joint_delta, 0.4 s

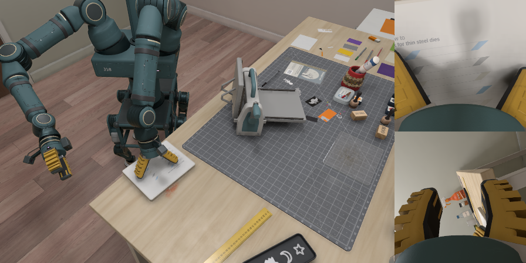R joints 45 85 61 85 -25 -9 27, 759 -106 57, 81 55 -22, -27 0 -96, 44. L joints -12 61 -19 80 140 -26 68, 706 189 17, 35 21 -91, 53 -85 0, 87. Torso joints 20. Camera 1232 349 769, -68 -3 -73, -5 100 0

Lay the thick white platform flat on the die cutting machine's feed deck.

R499497499501502500501499 L441497489548488473638499 T498
